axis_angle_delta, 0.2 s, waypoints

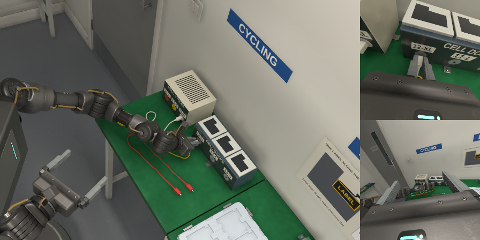R 392 -83 554, 52 85 -7, 85 -52 -4, 110. L 749 389 50, 67 49 -56, 59 -81 -1, 13. Base. Camera 529 -609 1486, 8 61 -79, 99 5 14

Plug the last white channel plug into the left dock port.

right position: 0.1 0.0 0.0
left position: 1.2 0.8 0.0; rotation: 0.02 -0.98 -0.19 0.2; gripper: 0.0
base: 0.0 0.0 0.0
